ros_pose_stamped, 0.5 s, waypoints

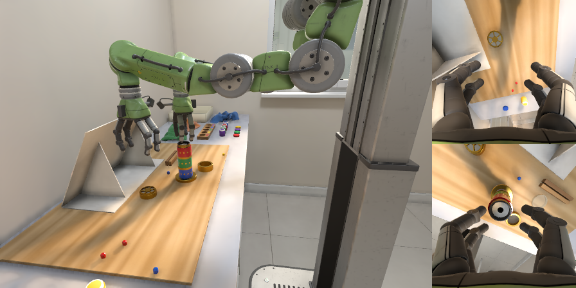R 498 -90 988, 1 1 -100, 51 -86 0, 60, tips 19 -38 146, 18 38 147, -18 38 147, -18 -38 147. L 578 114 1014, -1 1 -100, -96 28 1, 87, tips 18 54 147, 18 -48 147, -18 -47 147, -18 48 147. Base. Camera 232 729 1260, 16 -93 -34, -99 -16 -2
right_pose: {position: {x: 0.4980, y: -0.0901, z: 0.9882}, orientation: {x: -0.964, y: -0.266, z: -0.006, w: 0.002}}
right_gripper: {position: 0.0601}
right_thumb: {thumb_x: 0.0187, thumb_y: -0.0378, thumb_z: 0.1463}
right_index: {index_x: 0.0184, index_y: 0.0383, index_z: 0.1469}
right_middle: {middle_x: -0.0184, middle_y: 0.0380, middle_z: 0.1467}
right_ring: {ring_x: -0.0184, ring_y: -0.0384, ring_z: 0.1466}
left_pose: {position: {x: 0.5777, y: 0.1137, z: 1.0139}, orientation: {x: 0.598, y: -0.801, z: -0.006, w: 0.003}}
left_gripper: {position: 0.0869}
left_thumb: {thumb_x: 0.0184, thumb_y: 0.0544, thumb_z: 0.1470}
left_index: {index_x: 0.0184, index_y: -0.0485, index_z: 0.1469}
left_middle: {middle_x: -0.0184, middle_y: -0.0467, middle_z: 0.1466}
left_ring: {ring_x: -0.0184, ring_y: 0.0483, ring_z: 0.1468}
base: {forward: 0.0000, left: 0.0000, turn_left: 0.000}

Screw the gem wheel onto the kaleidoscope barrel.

right_pose: {position: {x: 0.4930, y: -0.1951, z: 1.0353}, orientation: {x: -0.989, y: -0.146, z: -0.001, w: 0.001}}
right_gripper: {position: 0.0605}
right_thumb: {thumb_x: 0.0187, thumb_y: -0.0372, thumb_z: 0.1463}
right_index: {index_x: 0.0184, index_y: 0.0385, index_z: 0.1469}
right_middle: {middle_x: -0.0184, middle_y: 0.0382, middle_z: 0.1467}
right_ring: {ring_x: -0.0184, ring_y: -0.0388, ring_z: 0.1466}
left_pose: {position: {x: 0.5938, y: 0.0608, z: 0.9455}, orientation: {x: 0.444, y: -0.896, z: 0.001, w: 0.002}}
left_gripper: {position: 0.0690}
left_thumb: {thumb_x: 0.0184, thumb_y: 0.0464, thumb_z: 0.1470}
left_index: {index_x: 0.0184, index_y: -0.0361, index_z: 0.1464}
left_middle: {middle_x: -0.0184, middle_y: -0.0360, middle_z: 0.1461}
left_ring: {ring_x: -0.0184, ring_y: 0.0362, ring_z: 0.1463}
base: {forward: 0.0000, left: -0.0001, turn_left: 0.000}
